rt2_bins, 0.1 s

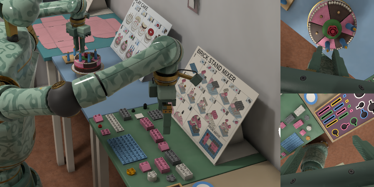R 603 -355 339, 0 0 -100, 0 -100 0, 110. L 312 507 152, 1 0 -100, 76 -64 1, 23. Base. Camera 461 -1454 1081, 6 86 -51, 100 -6 1

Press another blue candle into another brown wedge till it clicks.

0 128 128 128 128 128 128 0 129 132 134 128 128 128 201 128 128 128
